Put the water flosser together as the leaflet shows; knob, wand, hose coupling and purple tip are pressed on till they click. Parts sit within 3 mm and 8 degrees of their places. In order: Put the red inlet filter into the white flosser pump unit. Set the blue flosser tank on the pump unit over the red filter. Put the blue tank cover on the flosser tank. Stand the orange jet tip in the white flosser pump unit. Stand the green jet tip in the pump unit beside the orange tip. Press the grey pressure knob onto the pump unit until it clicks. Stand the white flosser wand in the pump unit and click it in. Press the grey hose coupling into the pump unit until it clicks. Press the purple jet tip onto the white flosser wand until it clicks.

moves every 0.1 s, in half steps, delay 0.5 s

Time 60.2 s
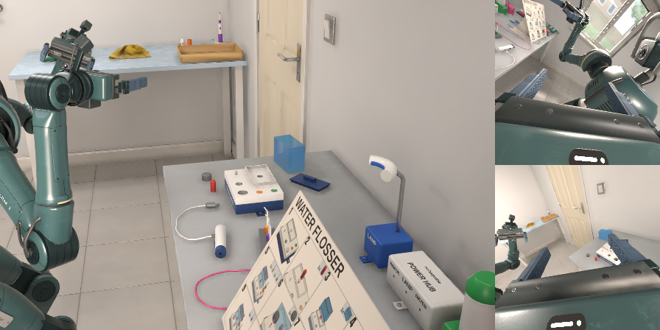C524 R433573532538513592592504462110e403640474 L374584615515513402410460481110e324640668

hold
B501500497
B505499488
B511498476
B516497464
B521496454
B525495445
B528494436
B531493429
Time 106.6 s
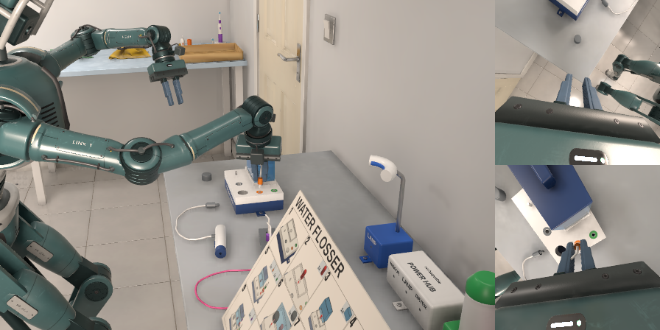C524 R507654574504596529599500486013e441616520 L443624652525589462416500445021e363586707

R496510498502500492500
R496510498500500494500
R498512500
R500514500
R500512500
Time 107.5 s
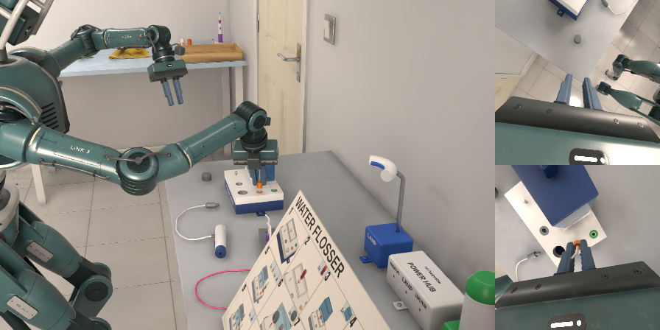C524 R506657573510595529599494486013e440620516 L443624652525589462416500445021e363586707

R500512500
R500514500
R500500500
hold
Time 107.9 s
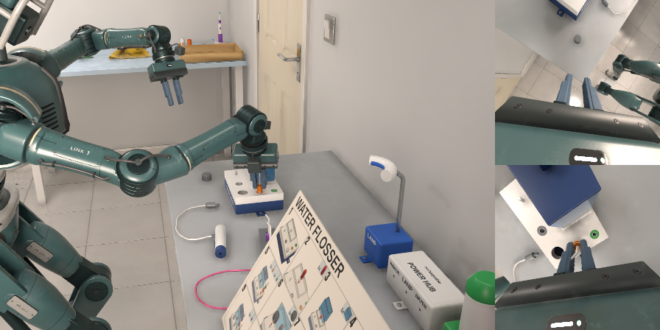C524 R506660573510595529599494486013e439621516 L443624652525589462416500445021e363586707

hold
hold
hold
hold
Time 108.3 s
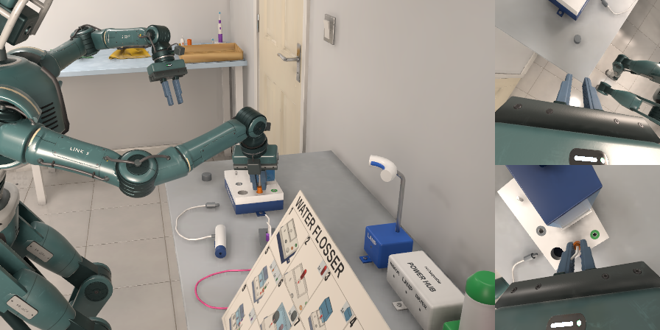C524 R506660573510595530599494486013e439622516 L443624652525589462416500445021e363586707

R500500500500500500510
hold
hold
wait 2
R500488494
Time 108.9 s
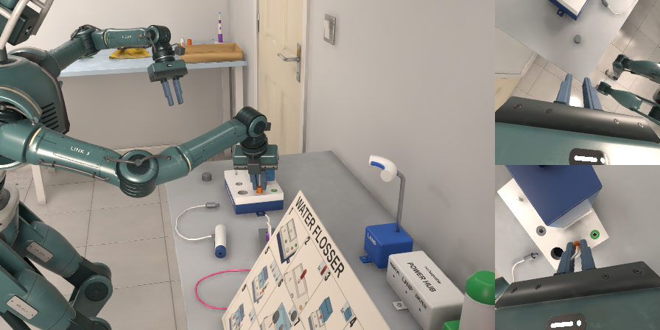C524 R506660573510595529599494486013e439622516 L443624652525589462416500445021e363586707

R497470488
R495450484
R493440482
R493440478
R493446472500500500503
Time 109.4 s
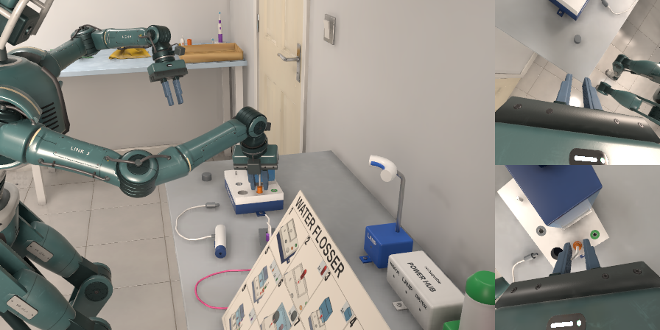C524 R506660573510595529599494486023e439622516 L443624652525589462416500445021e363586707

R496458452504504500500
R500478426506510502500
R503494406508514502500
R503502398510516501500
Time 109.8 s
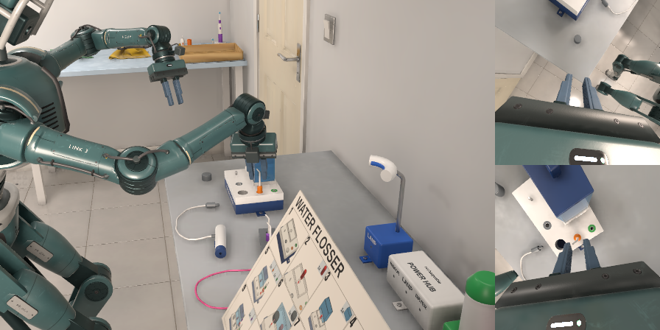C524 R505650570510595529599494486023e440618513 L443624652525589462416500445021e363586707

R505506396510516501500
R507512396510518501500e469518439
R507516396510518501500
R507518396510518500500
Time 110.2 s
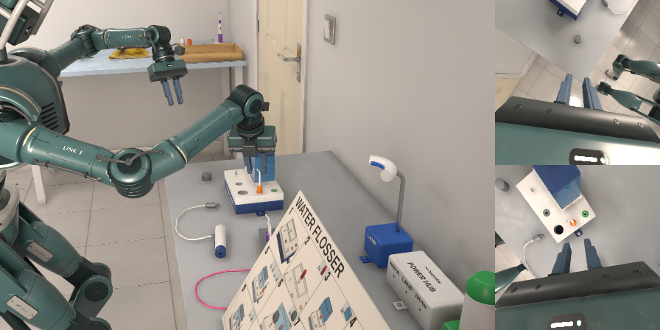C524 R505643558512594532598494481026e439616504 L443624652525589462416500445021e363586707

R509522397510518500500
R509528401510518500500
R510532423506514500500
R509536449504508498500
